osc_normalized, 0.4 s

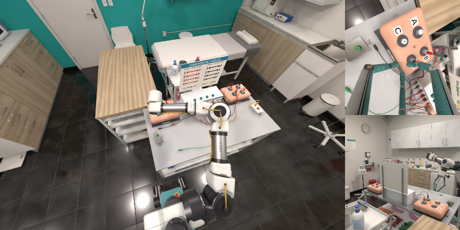R 696 -109 177, 25 -21 -94, 52 -80 31, 26, tips 0 -19 200, 17 10 199, -17 10 200. Base. Camera 145 -24 976, 53 -15 -84, -27 -96 0

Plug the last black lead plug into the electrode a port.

[-0.182, 0.056, -0.060, 0.399, 0.144, -0.182, 0.71, 0.000, 0.000, 0.000, 0.000, 0.000, 0.000, 0.000, 0.000, 0.000, 0.000, 0.000, 0.000]
